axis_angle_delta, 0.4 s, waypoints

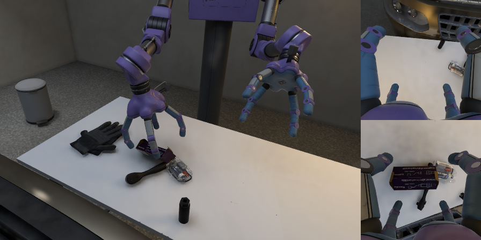R 760 -280 99, 5 25 -97, 99 10 8, 163, tips 0 -92 179, 91 0 179, 0 90 179, -90 0 179. L 845 59 263, 74 -36 -57, 11 -78 62, 195, tips 0 108 179, 108 0 179, 0 -108 179, -108 0 179. Camera 1471 -210 623, -85 1 -53, -1 100 4

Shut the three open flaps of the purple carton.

right position: -1.4 0.5 7.5; rotation: 0.29 0.91 0.30 0.3; gripper: 19.5; thumb: 0.0 -1.9 0.0; index: 1.9 0.0 -0.1; middle: 0.0 2.0 -0.1; ring: -2.0 0.0 -0.1
left position: 0.0 0.0 0.0; thumb: 0.0 0.2 -0.1; index: 0.2 0.0 0.0; middle: 0.0 -0.2 0.0; ring: -0.2 0.0 0.0
